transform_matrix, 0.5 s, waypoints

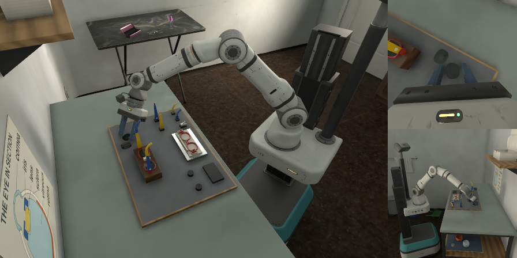R 588 -455 27, 59 12 -80, 19 -98 0, 46. Base. Camera 987 247 741, -57 -48 -67, -65 76 0
matrix: 0.785 0.194 0.588 0.588 0.155 -0.981 0.117 -0.455 0.600 0.000 -0.800 0.027; gripper: 0.046
base: 0.000 0.000 0.000

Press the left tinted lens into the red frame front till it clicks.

matrix: 0.790 0.190 0.583 0.588 0.152 -0.982 0.114 -0.455 0.594 -0.001 -0.804 0.028; gripper: 0.030
